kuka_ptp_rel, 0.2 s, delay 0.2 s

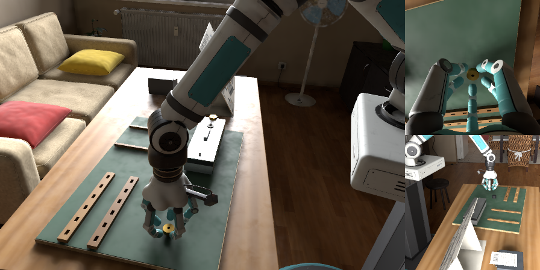R joints -35 46 99 0 34 -1, 508 310 36, 0 0 -100, 81 58 0, 39, tips 0 -27 146, 26 -8 147, 16 22 147, -16 22 147, -26 -9 146. Torso joints 738. Base. Camera 272 752 591, 30 -80 -53, -92 -38 5

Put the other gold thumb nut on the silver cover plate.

GRIP(23.1)
SET_thumb({thumb_x 0.0, thumb_y 3.4, thumb_z 0.0})
SET_index({index_x -3.0, index_y 0.1, index_z 0.0})
SET_middle({middle_x -1.8, middle_y -2.5, middle_z 0.0})
SET_ring({ring_x 1.7, ring_y -2.4, ring_z 0.0})
SET_little({little_x 2.6, little_y 0.9, little_z 0.0})
